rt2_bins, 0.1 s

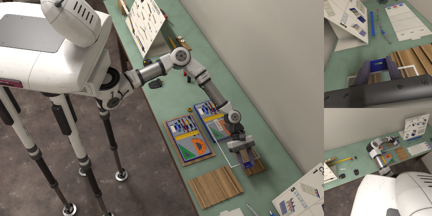R 889 -79 879, 44 -69 -57, -85 -53 0, 40. Base. Camera 668 -857 2186, -13 61 -78, 98 20 -1

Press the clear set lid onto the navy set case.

0 110 135 128 128 128 128 186 128 128 128
